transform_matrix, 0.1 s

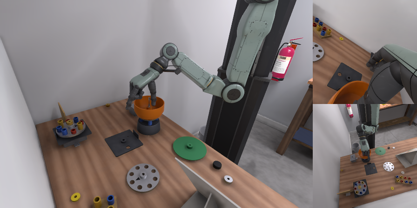R 379 -317 1035, 12 -4 -99, 91 -39 12, 76, tips 20 -9 148, 20 120 149, 8 52 90, -13 48 80. Base. Camera 885 104 1401, -73 -49 -48, -57 82 3
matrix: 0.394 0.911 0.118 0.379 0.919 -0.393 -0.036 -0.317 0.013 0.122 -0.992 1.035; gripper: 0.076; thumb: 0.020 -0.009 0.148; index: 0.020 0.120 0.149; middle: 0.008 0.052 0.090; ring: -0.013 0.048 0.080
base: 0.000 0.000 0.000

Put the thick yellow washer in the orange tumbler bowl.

matrix: 0.414 0.904 0.111 0.402 0.910 -0.413 -0.027 -0.315 0.021 0.112 -0.993 1.051; gripper: 0.060; thumb: 0.020 0.004 0.149; index: 0.020 0.108 0.150; middle: 0.008 0.052 0.089; ring: -0.013 0.048 0.079
